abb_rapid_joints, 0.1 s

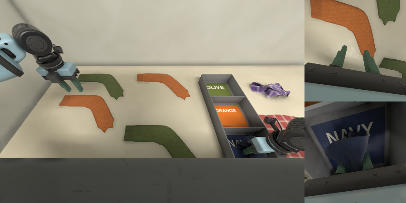R joints 71 95 -80 133 70 -65 42, 274 -422 835, 0 0 -100, 0 -100 0, 27. L joints 112 59 -87 101 90 -92 42, 500 343 984, 1 0 -100, 1 -100 0, 43. Torso joints 443. Base. Head 0 54. Camera 166 0 1347, 59 0 -81, 0 -100 0
T_ROB_R: MoveAbsJ [70.7,95.4,-80.2,132.9,70.1,-64.9,42.1], vmax, fine, tool0;
T_ROB_R: g_MoveTo 27.3;
T_ROB_L: MoveAbsJ [112.0,59.4,-87.4,100.7,89.9,-92.0,41.7], vmax, fine, tool0;
T_ROB_L: g_MoveTo 43.2;
Set_torso [443.4];
Set_base [0.0,0.0,0.0];
Set_head [0.0,53.9];

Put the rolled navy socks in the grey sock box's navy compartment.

T_ROB_R: MoveAbsJ [70.1,94.8,-80.6,132.4,69.3,-64.3,42.3], vmax, fine, tool0;
T_ROB_R: g_MoveTo 26.1;
Set_base [-0.1,-0.2,0.0];
